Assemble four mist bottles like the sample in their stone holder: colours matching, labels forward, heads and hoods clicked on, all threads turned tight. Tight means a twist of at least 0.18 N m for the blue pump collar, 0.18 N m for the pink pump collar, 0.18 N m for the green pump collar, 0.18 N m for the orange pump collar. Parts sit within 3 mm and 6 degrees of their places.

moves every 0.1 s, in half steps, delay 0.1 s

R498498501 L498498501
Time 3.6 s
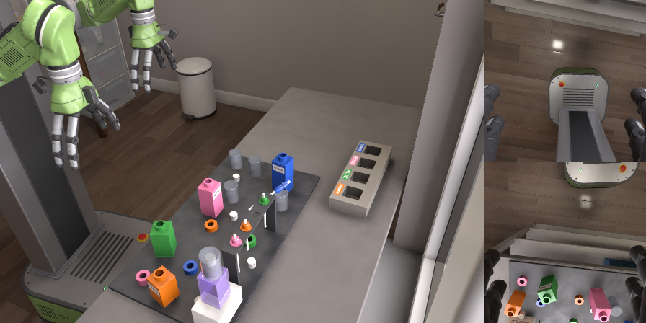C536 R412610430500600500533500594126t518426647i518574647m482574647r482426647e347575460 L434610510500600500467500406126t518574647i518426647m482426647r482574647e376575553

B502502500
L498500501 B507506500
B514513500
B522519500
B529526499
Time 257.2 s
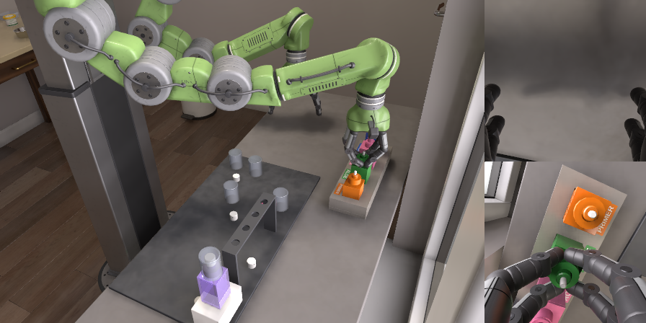C536 R565645449500600500402500518000t519492645i518507645m482507645r482491645e488592453 L533653528497599483599500483126t518574647i518426647m482426647r482574647e461614548

R497498499500616500500
R497498499500616500500
R496498500500616500500
R496498500500614500500
R497498499500614500500
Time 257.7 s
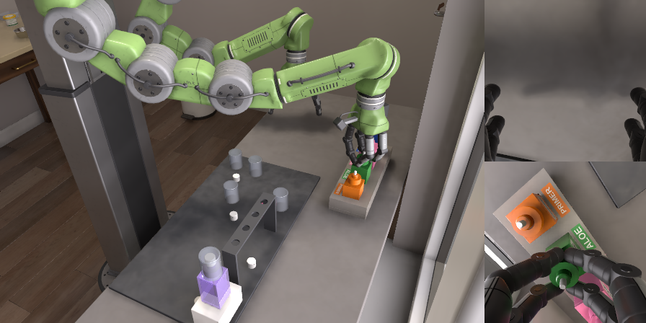C536 R565645449500600500466500594000t519492645i518507645m482507645r482491645e489594453 L533653528497599483599500483126t518574647i518426647m482426647r482574647e461614548

R497498499500616500500
R497498499500616500500
R496500500500616500500
R496500500500616500500
R497498499500616500500
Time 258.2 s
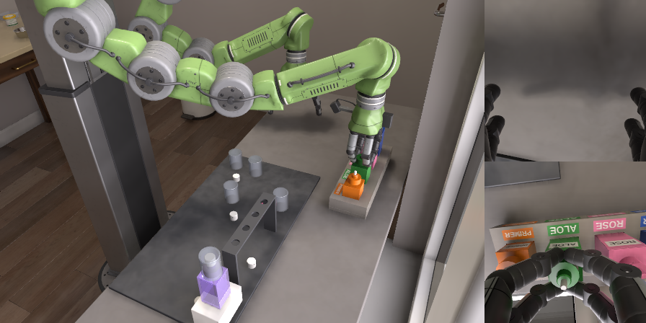C536 R565645449500600500563500578000t519492645i518507645m482507645r482491645e489596453 L533653528497599483599500483126t518574647i518426647m482426647r482574647e461614548

R497498499501616497500t500505498i500492497m500493497r500507497
R497498499501616497500t500501500i500499500m500499500r500501500
R496498500500594500500t500499500i500501500m500501500r500499500
R497498499500550500500t500499499i500501499m500500499r500498500
R497500499500496500500t500499499i500503499m500500499r500497500
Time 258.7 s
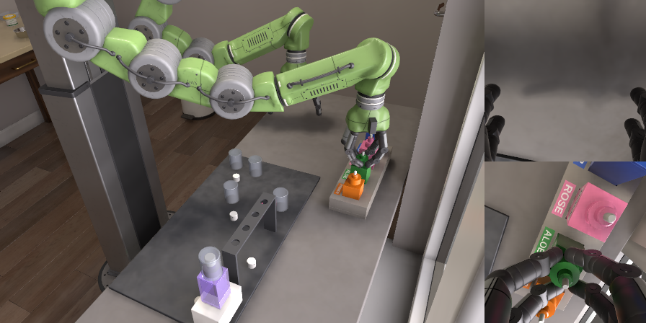C536 R565645449500600500600500491001t519490646i518507645m482510646r482492645e489597453 L532653528497599483599500483126t518574647i518426647m482426647r482574647e461614548

R496498500500444500500t500498499i500504500m500501499r500495500
R496498500500410500500t500494500i500510501m500506500r500490501
R497498499500396500500t499492501i500511502m500508501r500489502
R497498499500392500500t499495502i500510502m500508502r500491502
R497498499500392500500i500504501m500503501r500498501
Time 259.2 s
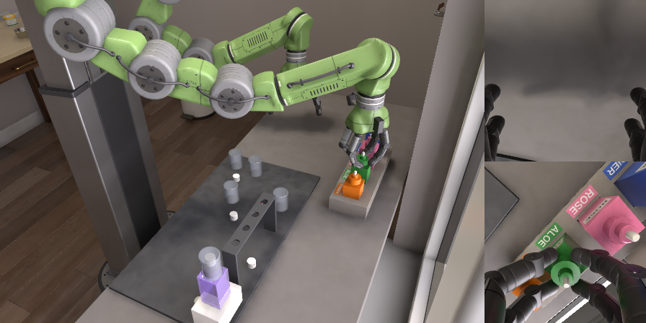C536 R565645449500600500592500538015t519484645i518515646m482515645r482483646e489596453 L533653528497599483599500483126t518574647i518426647m482426647r482574647e461614548

R496498500500394500500i500500501r500501500
R497498499500394500500i500498500
R497498499500392500500t500506500i500495500m500495500r500504500
R497498499500392500500i500494500r500505500
R497498499500412500500t500506500i500494500m500495500
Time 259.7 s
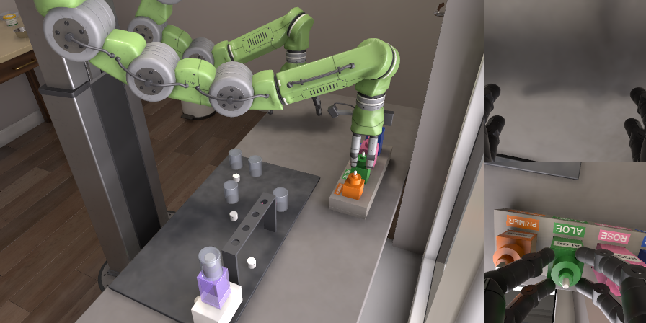C536 R565645449500600500521500598018t518483647i518518647m482518647r482482646e489595453 L533653528497599483599500483126t518574647i518426647m482426647r482574647e461614548

R497498499500452500500t500504500i500494500m500495500r500505500
Rm500495500r500505500
Rt500502499i500498499m500499499r500501499
Rt500506497i500492496m500493496r500506497
R497498499500508500500t500511495i500486493m500487494r500512494
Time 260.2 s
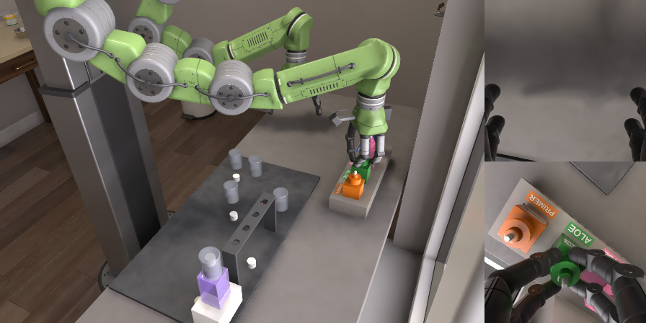C536 R565645449500600500481500598006t518489647i518511647m482512647r482488647e489594453 L533653528497599483599500483126t518574647i518426647m482426647r482574647e461614548

R497500499500522500500t500513494i500482492m500483492r500517493
R496500500499534498500
R496500500499538498500r500514494
R497500499500540500500t500511495m500484493
R497498499500540500500
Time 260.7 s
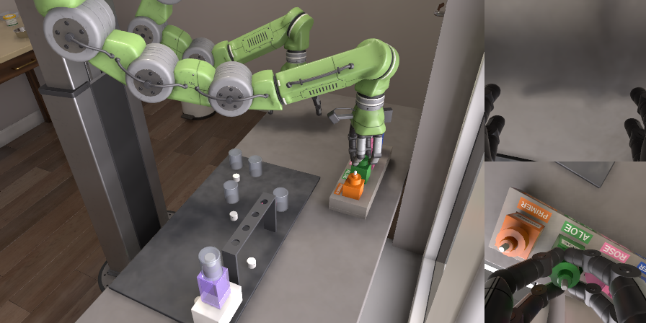C536 R565645449501600500501500600000t519493645i518506645m482509645r482492645e488595453 L533653528497599483599500483126t518574647i518426647m482426647r482574647e461614548

R497498499500540500500
R496498500502540499500
R495498498502540499500r500511495
R497498499500540500500
R497498499500536500500t499509496
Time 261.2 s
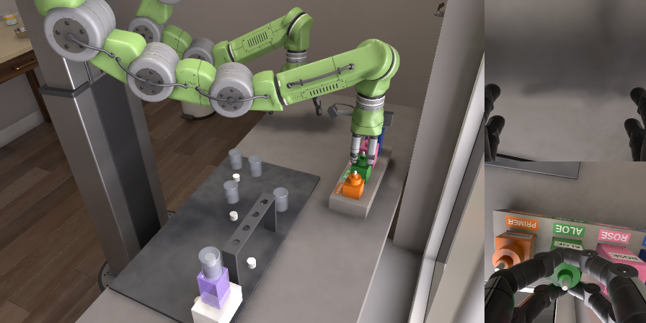C536 R565646449500600500535500594000t519495645i518503644m482508645r482496644e489596453 L533653528497599483599500483126t518574647i518426647m482426647r482574647e461614548

R496498500500526500500t499508497i500490495m500487495r500508496
R496498500502520499500t499504499i500497499m500493498r500501499
R497498499500494500500t500504499i500498499m500494498r500499499
hold
hold
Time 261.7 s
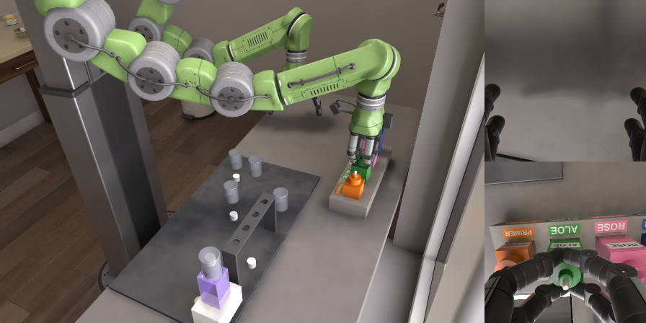C536 R565645449500600500548500587000t519494645i518504645m482508645r482496644e489595453 L533653528497599483599500483126t518574647i518426647m482426647r482574647e461614548

hold
hold
R497498499501486497500t499503499i500498499m500495499r500501500
R496498497501472497500t499499500i500502500m500498500r500498501
R496498497499472498500t499490501i500511501m500507501r500490502
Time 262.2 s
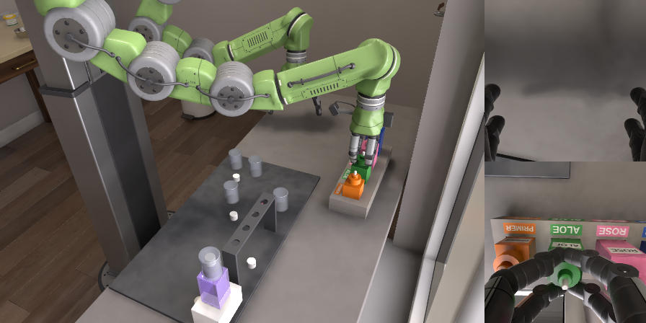C536 R565645449500600500540500592000t519495645i518505645m482508646r482494645e489595453 L533653528497599483599500483126t518574647i518426647m482426647r482574647e461614548

R497498499500478500500t499487501i500514502m500511501r500488502
Rt499486501i500515502m500513501r500487502
Rt499489501i500513502m500511501
Rt500497500i500511501m500508500r500492501
R496500500t500501500i500502500m500501500r500499500
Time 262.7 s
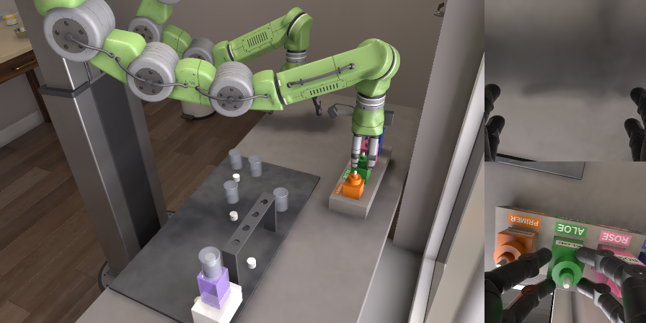C536 R565645449500600500527500596026t518478647i518520647m482521647r482480647e489595453 L533653528497599483599500483126t518574647i518426647m482426647r482574647e461614548

Ri500499500m500498500
Ri500497500m500497500r500502500
R497494499t500501500i500497500
R497474499
R493452499499500498500m500499500
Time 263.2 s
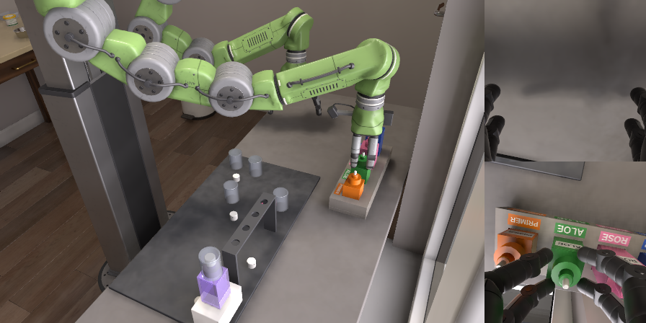C536 R565645449500600500528500596023t518481646i518520647m482520646r482481647e489595453 L533653528497599483599500483126t518574647i518426647m482426647r482574647e461614548

R477446494498504496500
R456454489498506496500t500499500i500501500m500501500r500499500
R430468482499510494500m500501500
R410482476498516492500
R396494472496520493500t500499500r500499500
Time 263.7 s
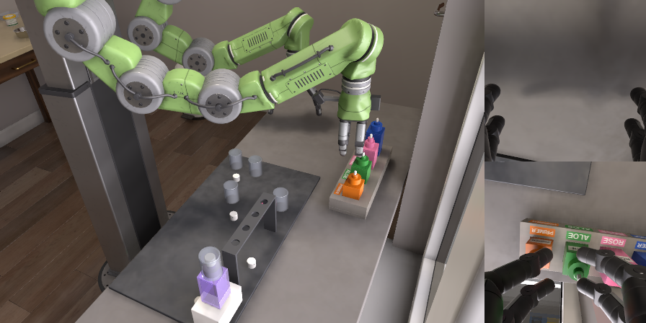C536 R555634446505600499533499594023t518480646i518520647m482520646r482480647e482599452 L533653528497598483599500483126t518574647i518426647m482426647r482574647e461614548

R391500470496522493500t500499500i500501500m500501500r500499500
R391504470494522492500r500499500
R392508472494524492500t500499500i500502500m500502500r500498500
R392512472493524490500t500499500r500499500
R393516471491526491500t500498500r500498500
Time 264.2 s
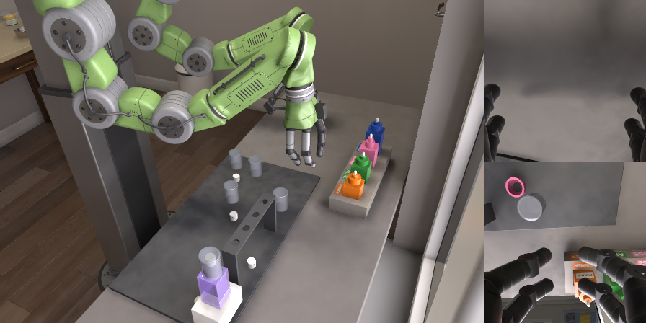C536 R528634439515599493551499586026t518479646i518521647m482521647r482479647e456610452 L532653528497598483599500483126t518574647i518426647m482426647r482574647e461614548

R394520473491526491500t500499500i500501500m500501500r500499500
R396524472492526493500
R396530472492524493500
R399536473490522494500
R403548473491520496500
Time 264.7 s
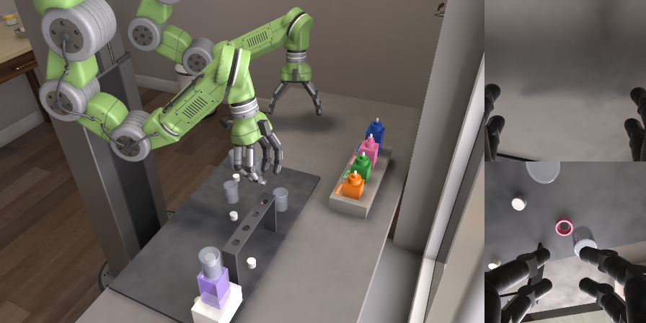C536 R502640431522596482568498573028t518478646i518522647m482522647r482478647e429623454 L532653528497599483599500483126t518574647i518426647m482426647r482574647e461614548

R415556474494518496500
R440560479494514496500
R465558484495510498500
R485538492
hold
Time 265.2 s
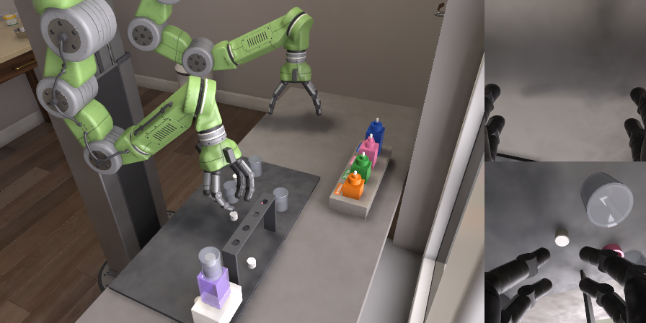C536 R486654426523594474576499565029t518478646i518522647m482522647r482478647e409635458 L532653528497599483599500483126t518574647i518426647m482426647r482574647e461614548

hold
hold
hold
R500518496500502500500
R502536490
R504540491
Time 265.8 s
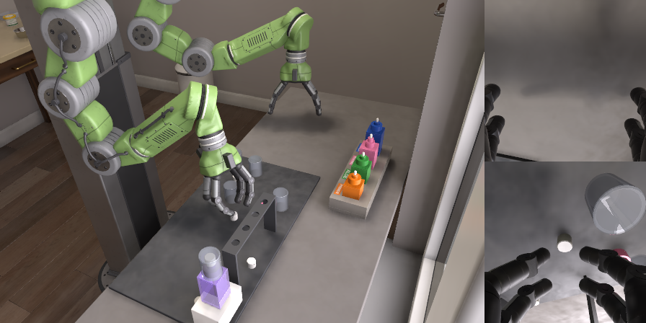C536 R486657425522594474577500564029t518478646i518522647m482523647r482478647e408636458 L532653528497599483599500483126t518574647i518426647m482426647r482574647e461614548

R504532494
R501516497
hold
R498498501
Rt500502500i500497500m500497500r500503500
Rt500505500i500495500m500495500r500505500
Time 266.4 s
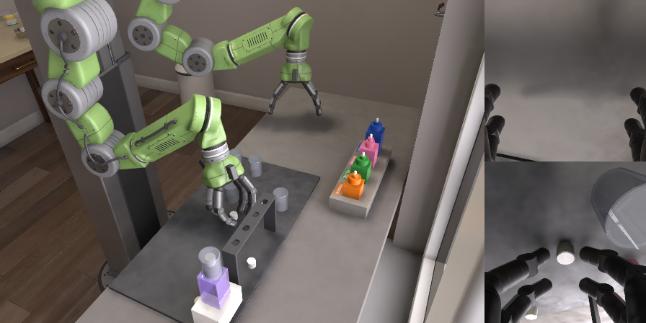C536 R487662424522594474577500564029t518478646i518522647m482523647r482478647e407637458 L532653528497599483599500483126t518574647i518426647m482426647r482574647e461614548

Ri500495500m500495500r500505500
Rt500505500i500495500m500495500r500505500
Rt500505500i500495500m500495500r500505500
Rt500505500i500495500m500495500r500505500
Rt500499500i500499500m500495500r500505500
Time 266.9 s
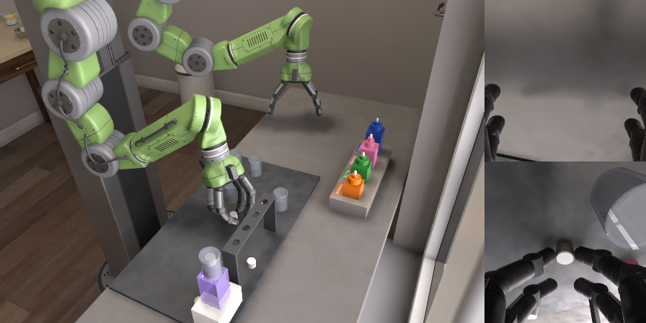C536 R487662424522594474577500564016t518484647i518517647m482516647r482484647e407637458 L532653528497599483599500483126t518574647i518426647m482426647r482574647e461614548

Rt500504498i500493497m500495498r500505498
Rt500513495i500481492m500484493r500516493
Rt500522490i500471485m500475486r500525485
Rt500523488i500468483m500476485r500525485
Rt500523488m500478486
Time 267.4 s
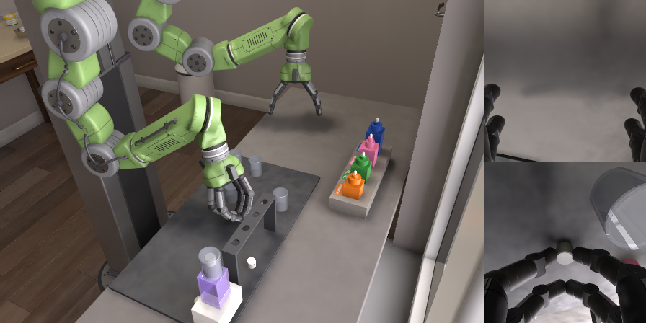C536 R487662424522594474577500564012t518486646i518515646m482505643r482495643e407637458 L532653528497599483599500483126t518574647i518426647m482426647r482574647e461614548

Rt500522489i500467482m500478487
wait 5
R498500501
hold
hold
hold
R498494501
R498486501
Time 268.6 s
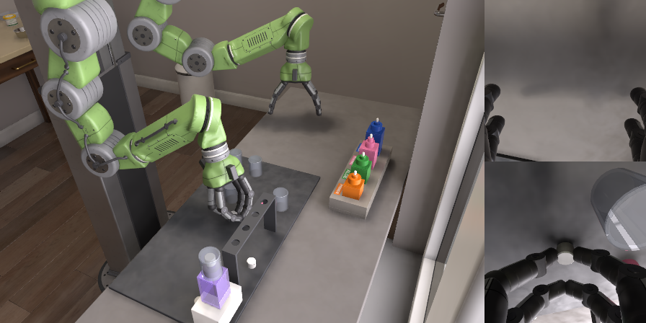C536 R487662424522594474577500564012t518487646i518515646m482505643r482495643e407637458 L532653528497599483599500483126t518574647i518426647m482426647r482574647e461614548

R496476505
R494472505
R496480505
hold
hold
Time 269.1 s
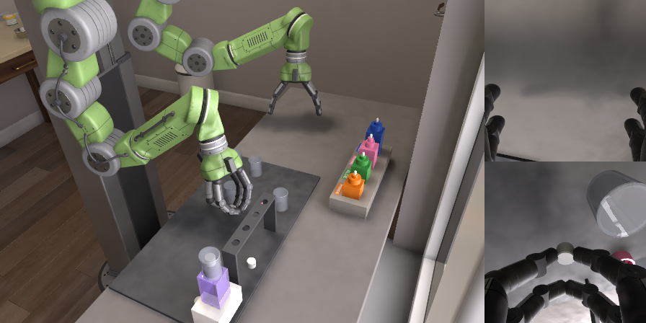C536 R487658425522594474577500564012t518487646i518515646m482505643r482495643e408636458 L532653528497599483599500483126t518574647i518426647m482426647r482574647e461614548

hold
R508474503
R521446505500498500500
R540428509500494500500
R559426510500492500500
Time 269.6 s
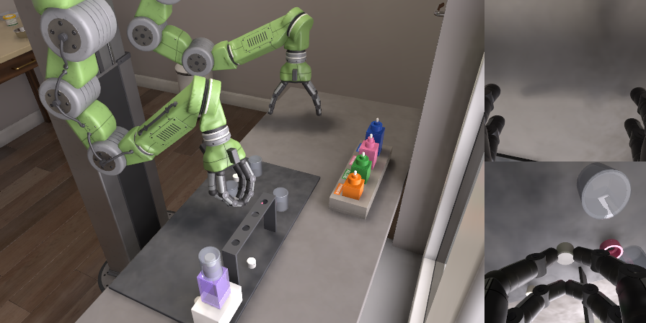C536 R490651425522594474576500565012t518487646i518515646m482505643r482495643e412635457 L532653528497599483599500483126t518574647i518426647m482426647r482574647e461614548

R573428510500490500500
R581434508500490500500
R586442510500490500500
R590450510502490499500
R595460510502488499500
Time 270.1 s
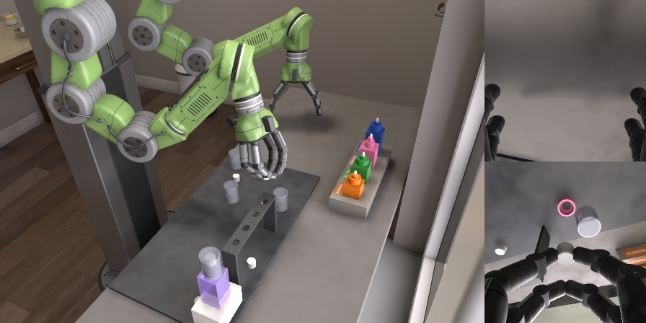C536 R510634428523594476571501571012t518487646i518515646m482505643r482495643e433623453 L532653528497599483599500483126t518574647i518426647m482426647r482574647e461614548

R598468508501488497500
R601476509499488498500
R601484509501488497500
R601494509501488497500
R603504508501490497500
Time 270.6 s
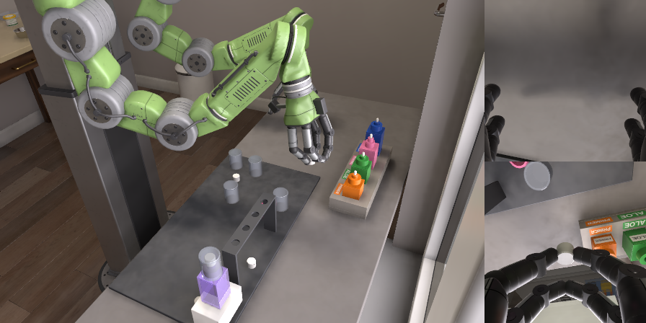C536 R537628430525595479563500578012t518487646i518515646m482505643r482495643e457615451 L533653528497599483599500483126t518574647i518426647m482426647r482574647e461614548

R598518508499490498500
R591530507500490496500
R569540508
R543542505500496496500
R517528503
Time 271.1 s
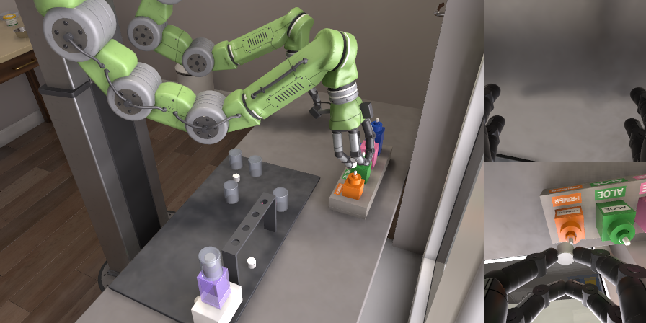C536 R559635433526595481558500582012t518487646i518515646m482505643r482495643e474611451 L533653528497599483599500483126t518574647i518426647m482426647r482574647e461614548

R504510500
hold
hold
hold
Re484474499
R497500499
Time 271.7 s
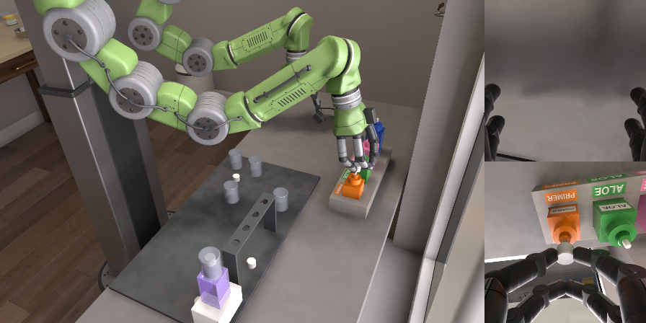C536 R561637433527594481557500582012t518487646i518515646m482505643r482495643e475612451 L533653528497599483599500483126t518574647i518426647m482426647r482574647e461614548

hold
R496500497
hold
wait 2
R498502501
R497506504
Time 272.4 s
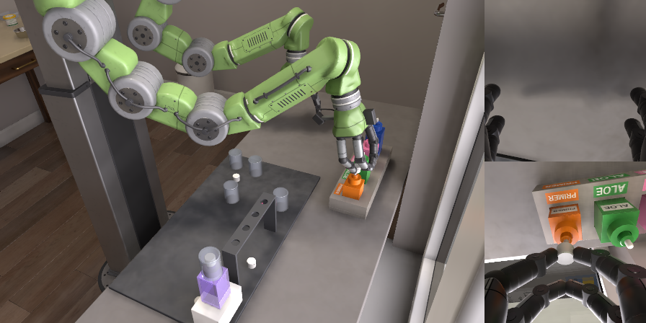C536 R561637432527594481557500582012t518487646i518515646m482505643r482495643e474612451 L533653528497599483599500483126t518574647i518426647m482426647r482574647e461614548

R496506502
R498506501
R497508499
R497512499
R497514499
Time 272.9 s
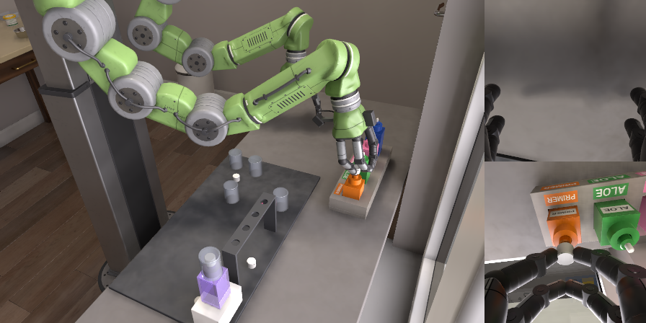C536 R561639433528594481557500582012t518487646i518514646m482505643r482495643e474613451 L532653528497599483599500483126t518574647i518426647m482426647r482574647e461614548

R497518499
R497524499
R497528499
hold
R497520499t501522489i499468483
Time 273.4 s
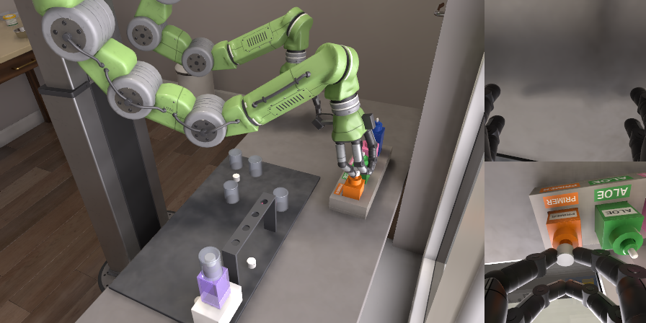C536 R561641433528594481557500582011t518487646i518514646m482505643r482495643e474614451 L532653528497599483599500483126t518574647i518426647m482426647r482574647e461614548

hold
hold
R497508499
R497500499t500517493i500475489m500483491r500517491
R497498499t500506498i500491497m500494497r500506497
R497500499500498500500t500499500i500500499m500501500r500499500
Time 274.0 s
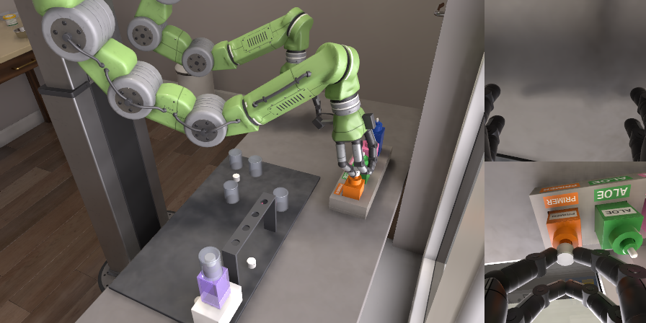C536 R561640433527594481557500582011t518487646i518514646m482505643r482495643e474613451 L533653528497599483599500483126t518574647i518426647m482426647r482574647e461614548

Ri500501500m500501500r500499500
Rt500499500i500501500m500501500r500499500
Rt500498500i500501500m500502500r500498500
Rt500494500i500505500m500507501r500493501
Rt500493500i500506500m500510502r500490502
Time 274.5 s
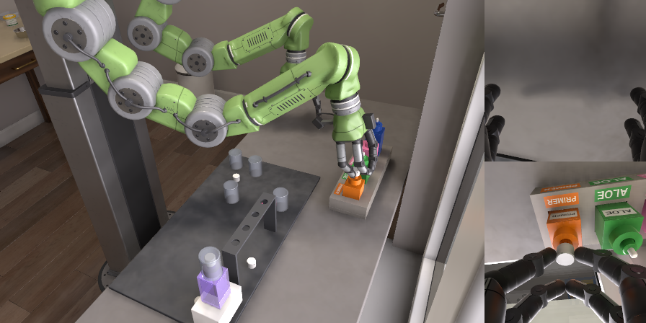C536 R561640433527594482556500583017t518484646i518517646m482508643r482492644e474613451 L532653528497599483599500483126t518574647i518426647m482426647r482574647e461614548

Rt500496500m500510502r500490502
Rt500499500i500501500m500508502r500492502
hold
R498496501m500503501r500497501
hold
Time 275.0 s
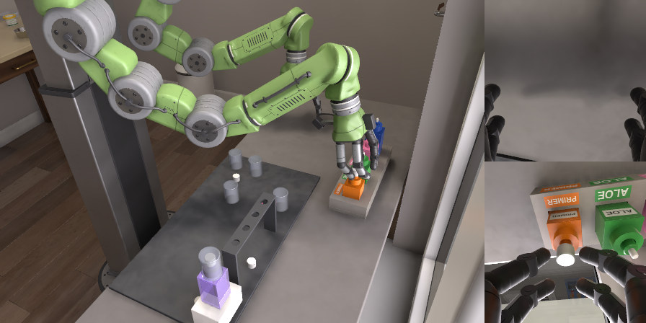C536 R561640433527594482556500583028t518478646i518522646m482520646r482480646e474613451 L532653528497599483599500483126t518574647i518426647m482426647r482574647e461614548

hold
Rm500501500
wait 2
R492474502
R483454502503500501500t500499500i500501500m500501500r500498500
R456454502504498503500
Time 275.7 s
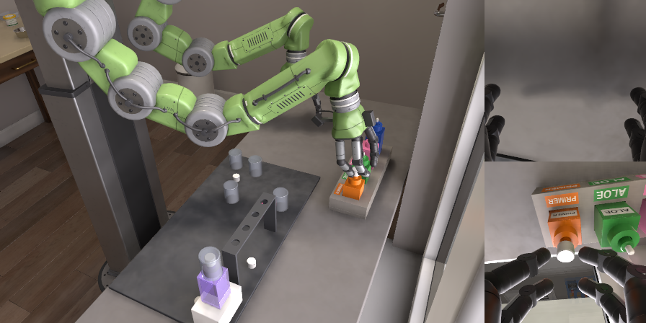C536 R560637433528594482556500583027t518478646i518521646m482521646r482479647e474613451 L533653528497599483599500483126t518574647i518426647m482426647r482574647e461614548

R429474502503496505500t500498500i500502500m500502500r500497500
R403494504504496507500m500502500
R391510506505496511500t500498500i500503500m500503500r500497500
R386522506506494512500r500498500
R386528506506494512500
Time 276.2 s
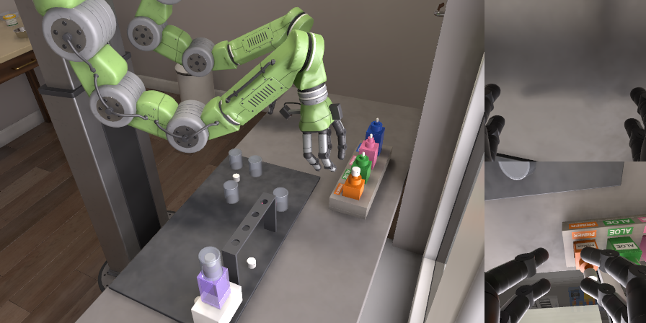C536 R539634434524596486553499585032t518476646i518524646m482524647r482475647e463616451 L532653528497599483599500483126t518574647i518426647m482426647r482574647e461614548

R390538504506496512500
R398546502506496512500
R422554501505496509500
R451554500502498508500
R478538500
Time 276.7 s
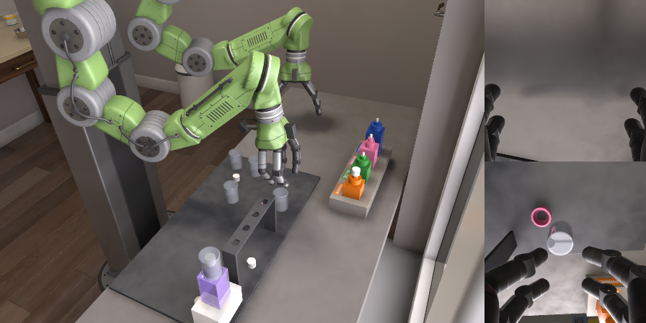C536 R515645435517598491549499587034t518475647i518525646m482525647r482475647e441623452 L532653528497599483599500483126t518574647i518426647m482426647r482574647e461614548

hold
Re478462505
hold
R496500500
R497512499
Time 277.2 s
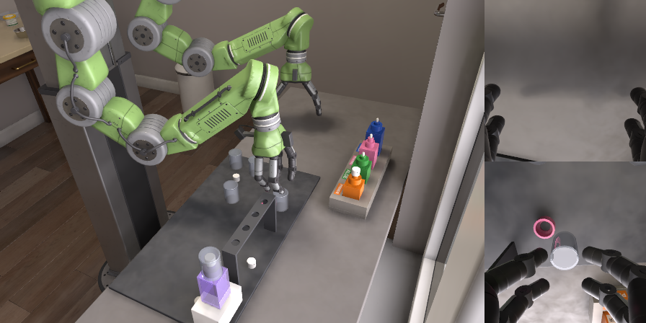C536 R513648435515599491550500587034t518475646i518525646m482525647r482475647e438625452 L532653528497599483599500483126t518574647i518426647m482426647r482574647e461614548

R498524496e493512499
R501532497e489512501
R501534497502500499500e487508502
R500528500e489508501
R499520498e492508502
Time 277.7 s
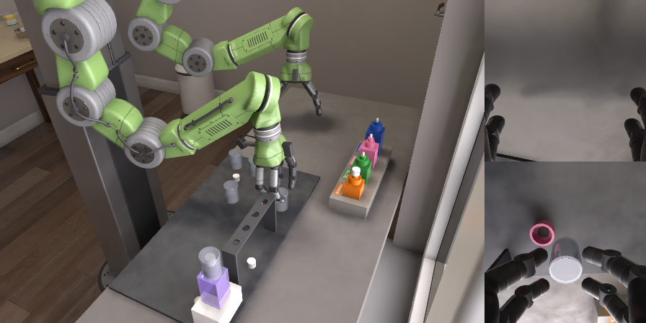C536 R514655435515599492550500587034t518475646i518525646m482525647r482475647e437627452 L533653528497599483599500483126t518574647i518426647m482426647r482574647e461614548

R498512501e496508502
Re498504501
R498498501
Rt500503500i500498500m500497500r500503500
Rt500508500i500492500m500492500r500509500
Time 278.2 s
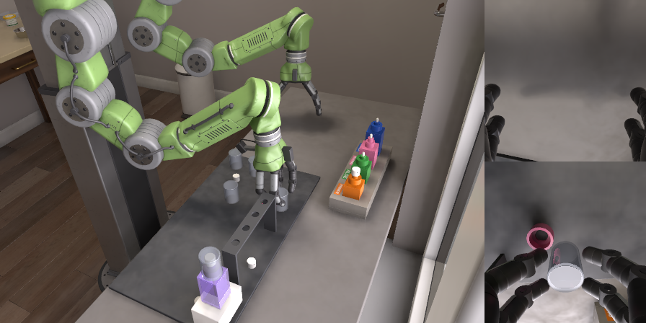C536 R514657435515599492550500587034t518475646i518525646m482525647r482475647e436628452 L532653528497599483599500483126t518574647i518426647m482426647r482574647e461614548

Rt500512500i500489500m500488500r500512500
Rt500511500i500489500m500488500r500512500
Rt500501499i500497499m500496498r500504498
Rt500507495i500488494m500485493r500514493
Rt500513492i500480489m500477488r500522488
